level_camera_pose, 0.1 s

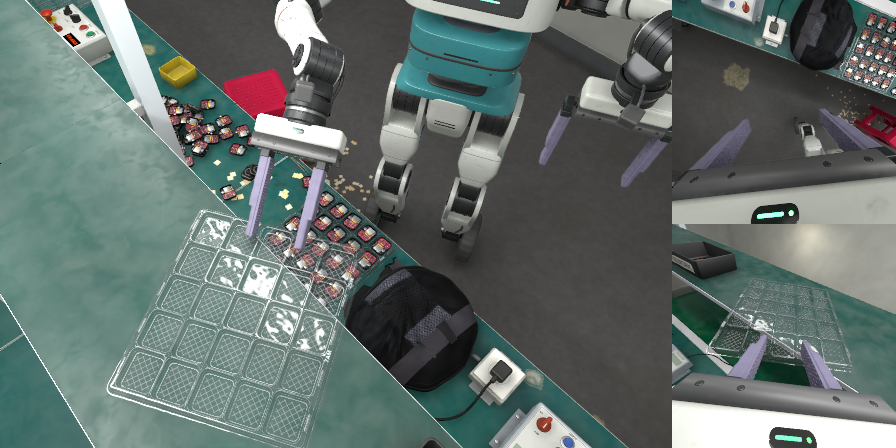R -85 632 387, -24 53 -81, -96 0 28, 62. L 437 685 560, 0 100 0, -94 0 35, 128. Camera 1086, 0 84 54, 100 0 0
R479658347476553419404500528062 L609671390500600500406500535128

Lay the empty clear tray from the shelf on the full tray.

R479658347476553419404500528059
